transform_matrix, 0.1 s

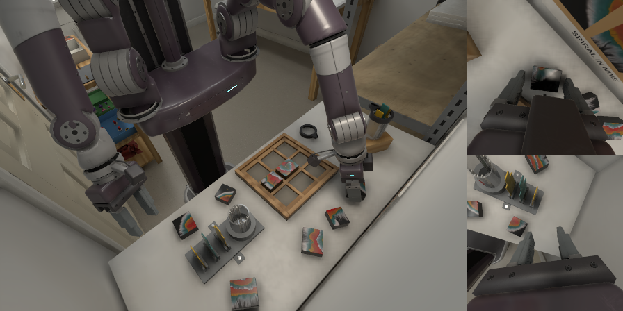R 337 -342 174, 39 -7 -92, 51 -81 28, 46. L 567 146 29, 28 17 -95, 53 -85 1, 78. Base. Camera 652 -283 611, -54 34 -77, 64 76 -12
right matrix: 0.767 0.513 0.386 0.337 0.579 -0.812 -0.071 -0.342 0.277 0.278 -0.920 0.174; gripper: 0.046
left matrix: 0.799 0.534 0.277 0.567 0.507 -0.845 0.169 0.146 0.325 0.006 -0.946 0.029; gripper: 0.078
base: 0.000 0.000 0.000

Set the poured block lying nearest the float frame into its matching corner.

left matrix: 0.799 0.534 0.278 0.567 0.507 -0.845 0.169 0.146 0.325 0.006 -0.946 0.028; gripper: 0.050
